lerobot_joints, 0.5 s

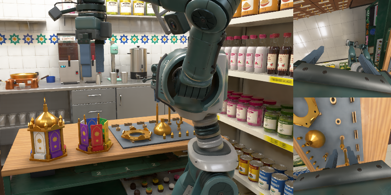R joints 72 111 -88 76 100 -77 -60, 186 -714 192, 0 0 -100, 41 -91 0, 30. L joints 9 124 20 109 133 -102 28, 305 359 484, 0 0 -100, 0 -100 0, 110. Torso joints 439. Base. Camera 127 1002 538, 7 -98 -19, -100 -7 -1
{"right_j1.pos": 72.3, "right_j2.pos": 111.2, "right_j3.pos": -88.4, "right_j4.pos": 76.2, "right_j5.pos": 99.6, "right_j6.pos": -77.2, "right_j7.pos": -60.0, "right_grip.pos": 27, "left_j1.pos": 8.8, "left_j2.pos": 124.4, "left_j3.pos": 19.6, "left_j4.pos": 109.4, "left_j5.pos": 132.9, "left_j6.pos": -102.0, "left_j7.pos": 27.7, "left_grip.pos": 100, "t1.pos": 439.5, "forward.pos": 0.0, "left.pos": 0.0, "turn_left.pos": 0.0}

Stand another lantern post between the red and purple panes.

{"right_j1.pos": 72.0, "right_j2.pos": 109.7, "right_j3.pos": -93.4, "right_j4.pos": 75.3, "right_j5.pos": 101.2, "right_j6.pos": -72.1, "right_j7.pos": -60.4, "right_grip.pos": 27, "left_j1.pos": 8.8, "left_j2.pos": 124.4, "left_j3.pos": 19.6, "left_j4.pos": 109.4, "left_j5.pos": 132.9, "left_j6.pos": -102.1, "left_j7.pos": 27.7, "left_grip.pos": 100, "t1.pos": 439.5, "forward.pos": -0.2, "left.pos": -0.3, "turn_left.pos": 0.0}
